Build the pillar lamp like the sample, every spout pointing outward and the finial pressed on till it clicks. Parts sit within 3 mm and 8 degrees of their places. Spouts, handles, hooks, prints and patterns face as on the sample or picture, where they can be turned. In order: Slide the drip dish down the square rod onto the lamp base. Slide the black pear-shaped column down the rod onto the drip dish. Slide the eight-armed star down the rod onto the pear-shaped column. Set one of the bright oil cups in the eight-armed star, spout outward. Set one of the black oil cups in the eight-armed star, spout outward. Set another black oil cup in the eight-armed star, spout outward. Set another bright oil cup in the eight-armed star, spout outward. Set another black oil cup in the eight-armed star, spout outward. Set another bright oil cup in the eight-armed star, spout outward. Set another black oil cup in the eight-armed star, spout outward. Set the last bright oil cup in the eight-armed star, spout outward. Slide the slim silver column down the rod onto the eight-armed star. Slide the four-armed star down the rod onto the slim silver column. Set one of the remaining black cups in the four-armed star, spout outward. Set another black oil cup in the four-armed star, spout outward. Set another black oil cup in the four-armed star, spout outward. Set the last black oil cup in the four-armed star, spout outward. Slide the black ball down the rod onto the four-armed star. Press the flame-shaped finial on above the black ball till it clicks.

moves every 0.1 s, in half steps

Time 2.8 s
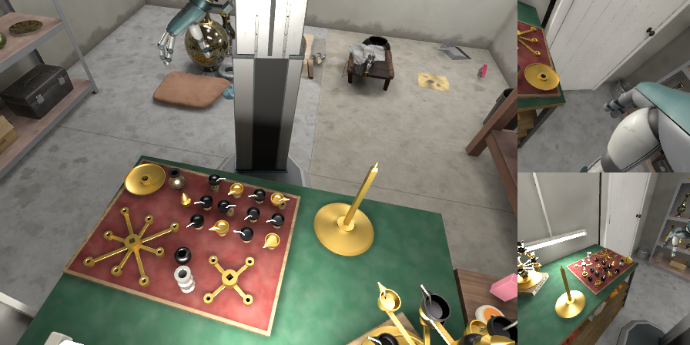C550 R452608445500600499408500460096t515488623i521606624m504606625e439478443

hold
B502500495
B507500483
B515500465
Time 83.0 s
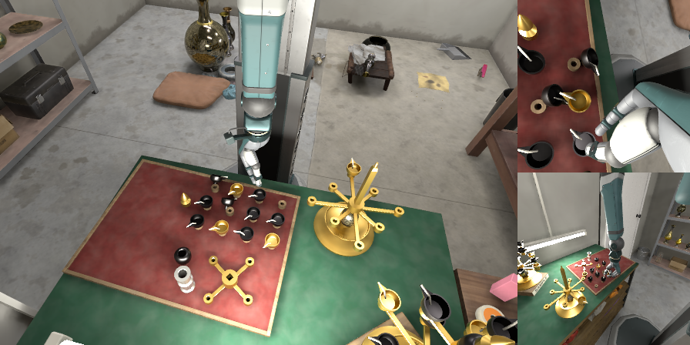C550 R503654372526580446465560572005t516532625i516561626m506543574e503508371

hold
R502514501
R503528499
R503536499
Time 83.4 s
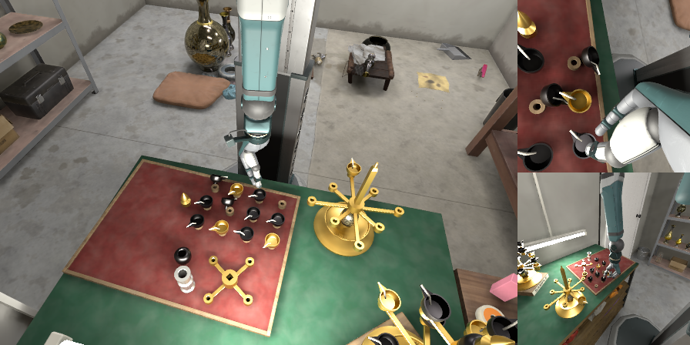C550 R503657372526580446465560572005t516532625i516561626m506543574e503510371

R501536496
R501534496
R501528496
R501518498
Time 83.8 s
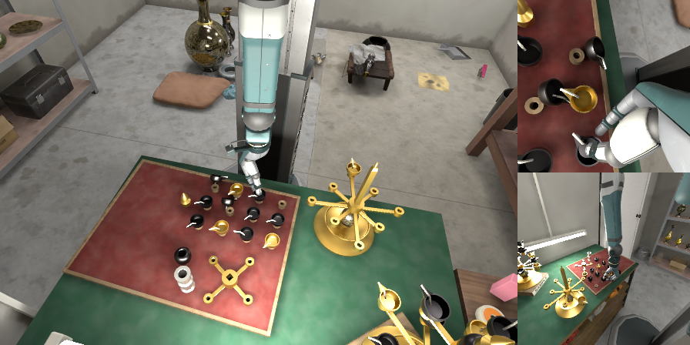C550 R504664371526580446465560572005t516532625i516561626m506543574e503517372

hold
R500500500
hold
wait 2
Rt499506500i500494500
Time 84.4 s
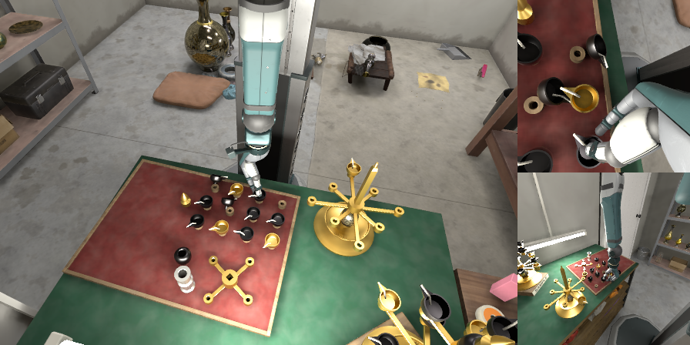C550 R504665371526580446465560572005t516532625i516561626m506543574e504518372

hold
Rt500506500i501494500
Rt500506499i501494499
Rt500502499i500497499
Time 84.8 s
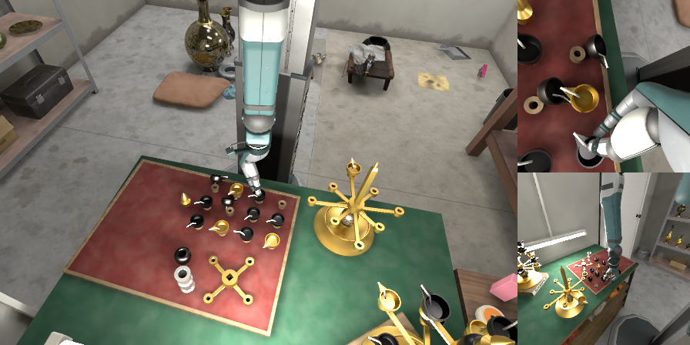C550 R504665371526580446465560572000t515538625i516555626m506543574e504518372

Rt500504498i500496498m500500499
Rm500500497
hold
R500494500m500500497
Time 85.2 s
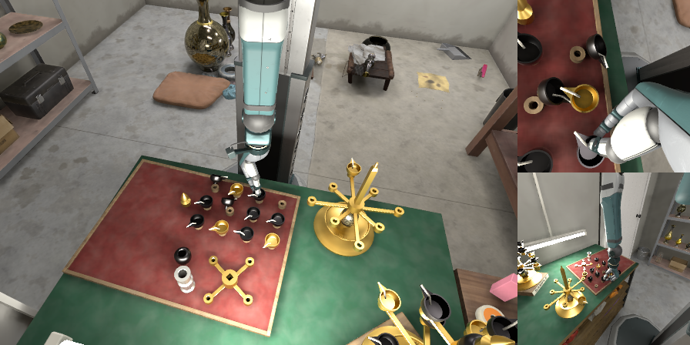C550 R504665371526580446465560572000t515539624i516555625m506543572e504518372

R499484502
R499466504
R496448505
R497440503
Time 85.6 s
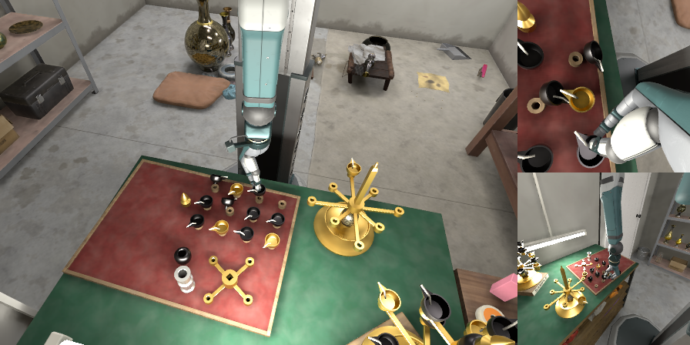C550 R504658372526580446465560572000t515539624i516555625m506543570e503512371

R499450504
R499466502
hold
hold
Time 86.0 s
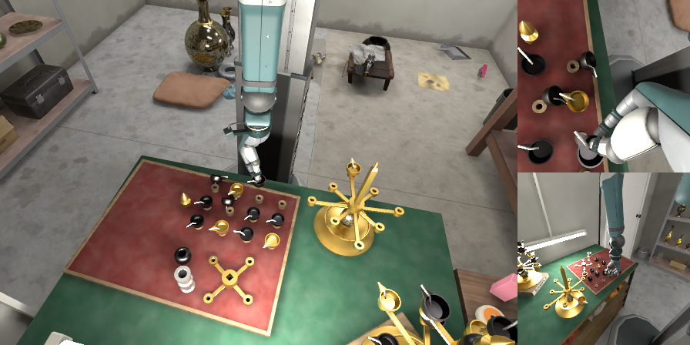C550 R503651372526580446465560572000t515539624i516555625m506543570e503504370

hold
hold
R506490495
R513478485500496500500
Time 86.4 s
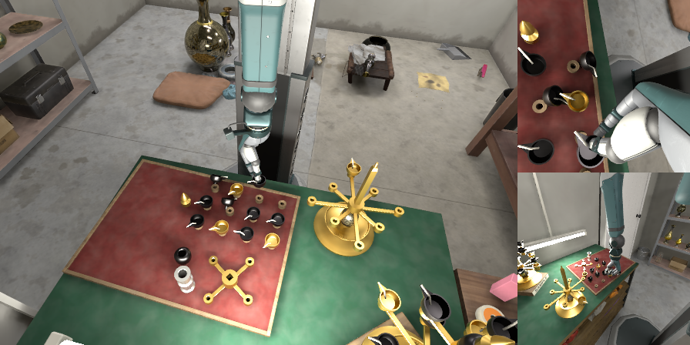C550 R504650372526580446465560572000t515539624i516555625m506543570e503504370

R531464470500490500500
R546456456500486500500
R562448442500482500500t501502500m500500499
R574444433500478500500
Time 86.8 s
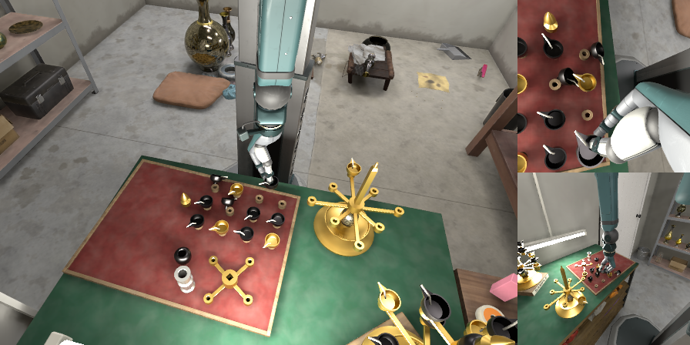C550 R512642364531580448459560568000t515539624i516555625m506543570e512495371

R584448426500478500500
R589456425500478500500
R593468427500480500500
R594480429500480500500
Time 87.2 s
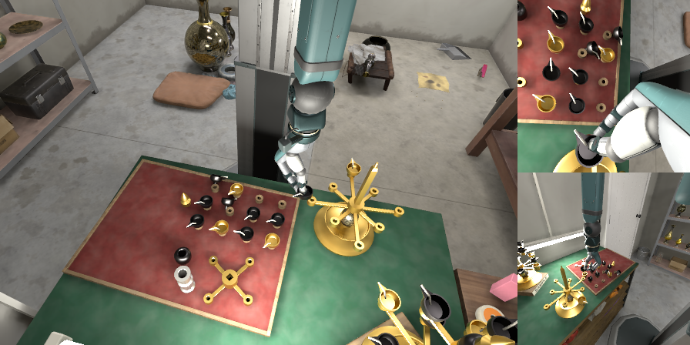C550 R531633349538580454449560561000t515539624i516555625m506543569e525487374

R585498439500484500500
R567514454500488500500
R538526474498492499500
R514528490
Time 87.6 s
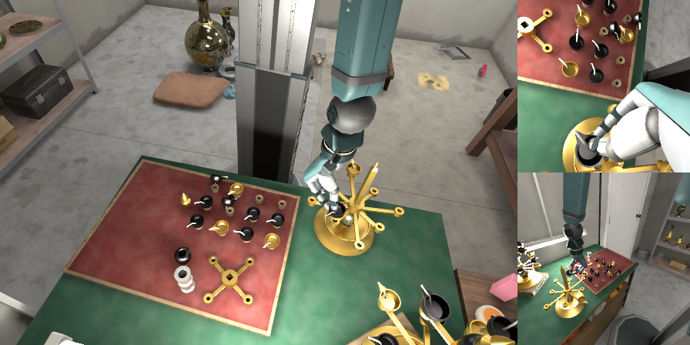C550 R545635340542580458443560557000t516539624i516555625m506543569e533492375

R500518500
R497508501500500500500
hold
hold
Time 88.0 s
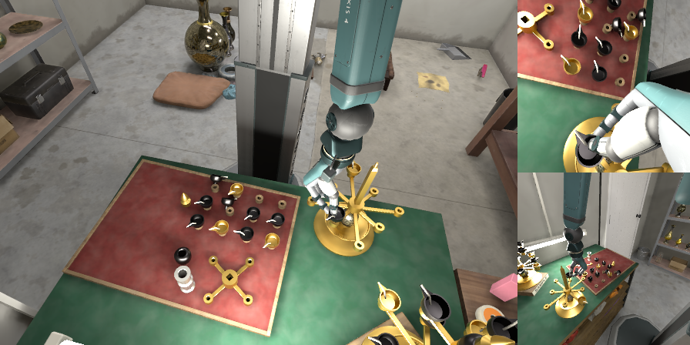C550 R545637340543580458443560556000t516539624i516555625m506543569e533495375

R498504499500496500500
R498508499500490500500
R498512499
R500514500500496500500
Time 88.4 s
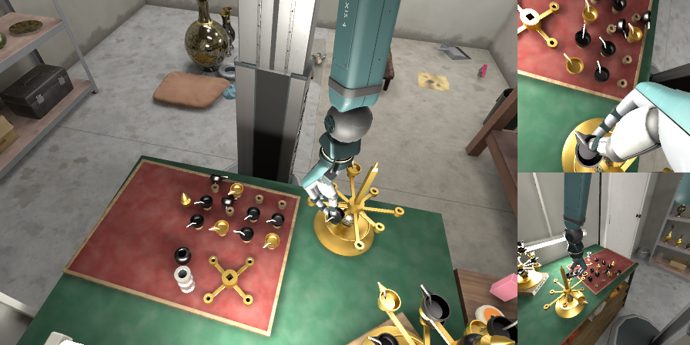C550 R545639339545580460441560554000t516539624i516555625m506543569e532496375

R500514500500496500500
R501512498t499503499i501496499
hold
R500502500
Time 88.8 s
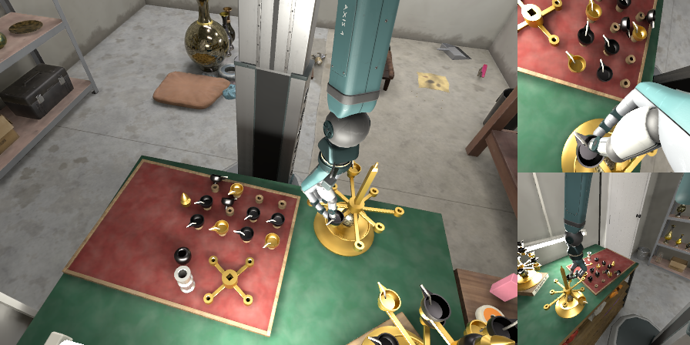C550 R545641339545580461440560553000t515539624i516555626m506543569e532499375

hold
hold
R501500503500506500500
R501500503500512500500
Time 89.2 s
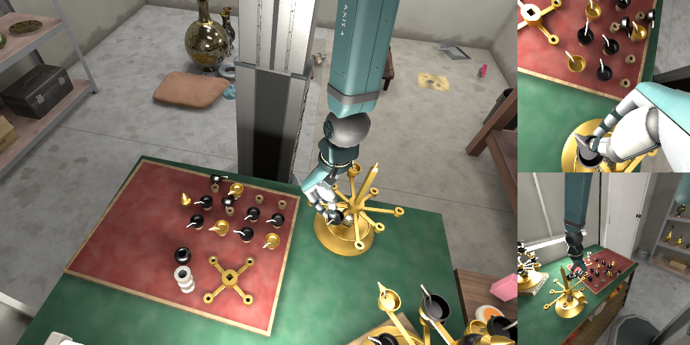C550 R545641339545580460440560553000t515539624i517555626m506543569e532499375

R501500503500516500500
R501500503500514500500
R501500503500510500500
hold
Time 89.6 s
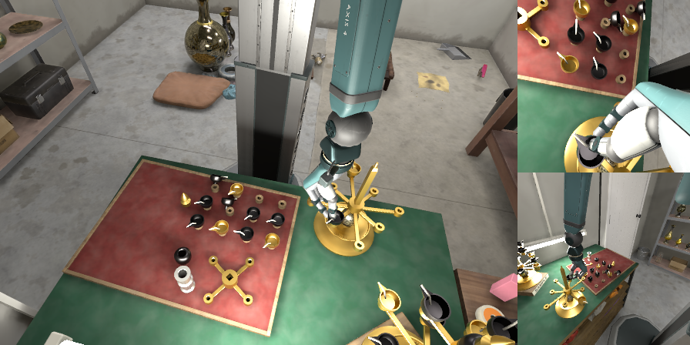C550 R545641340541580456446560559000t515539624i517555626m506543569e533499375

hold
Rt500502499i500497499
Rt500501500i500499500
Rt500499500i500501500
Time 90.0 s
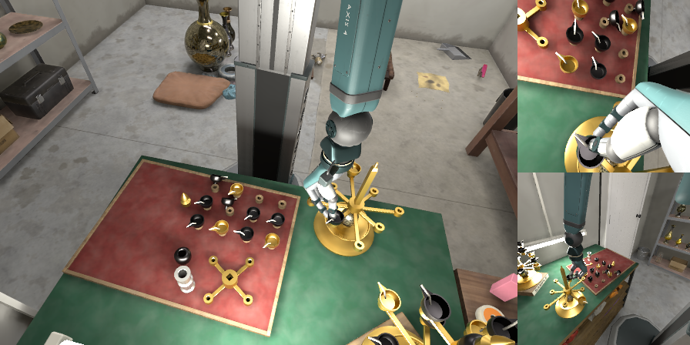C550 R545641340541580456446560559000t515538624i516555626m506543569e533499375

Rt500497500i500503500
Rt500495500i500505500
Rt500494500i499506500m500500502
Rt500497500i499504500
